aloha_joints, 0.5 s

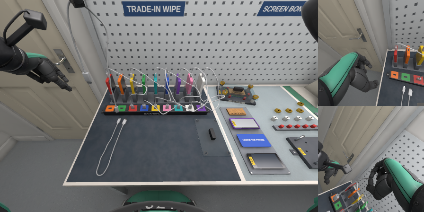R joints 116 12 -71 100 64 -74 59, 429 169 456, 33 25 -91, 74 53 42, 0, tips 18 38 107, 20 52 108, 7 44 65, -10 42 57, -22 41 52. L joints 127 90 -107 133 66 -81 87, 438 315 250, 17 -22 -96, -80 -60 0, 26, tips 15 -18 124, 15 -75 126, 6 -43 74, -10 -40 66, -21 -39 60. Torso joints 287. Base. Head 0 43. Camera 117 0 490, 67 0 -74, 0 -100 0
[2.217, 1.564, -1.872, 2.330, 1.145, -1.408, 1.515, 0.27, 0.015, -0.018, 0.124, 0.015, -0.075, 0.126, 0.006, -0.043, 0.074, -0.010, -0.040, 0.066, -0.021, -0.039, 0.060, 2.030, 0.216, -1.233, 1.747, 1.124, -1.288, 1.027, 0.00, 0.018, 0.038, 0.107, 0.020, 0.052, 0.108, 0.007, 0.044, 0.065, -0.010, 0.042, 0.057, -0.022, 0.041, 0.052, 0.287, 0.000, 0.000, 0.000, -0.001, 0.756]

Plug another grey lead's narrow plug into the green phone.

[2.184, 1.181, -1.871, 2.351, 1.154, -1.507, 1.943, 0.27, 0.015, -0.018, 0.124, 0.014, -0.076, 0.126, 0.006, -0.043, 0.074, -0.010, -0.040, 0.066, -0.022, -0.039, 0.060, 1.983, 0.280, -1.193, 1.581, 1.126, -1.084, 0.782, 0.00, 0.018, 0.043, 0.104, 0.020, 0.048, 0.105, 0.007, 0.045, 0.065, -0.010, 0.042, 0.057, -0.021, 0.041, 0.052, 0.287, 0.000, 0.000, 0.000, 0.000, 0.755]
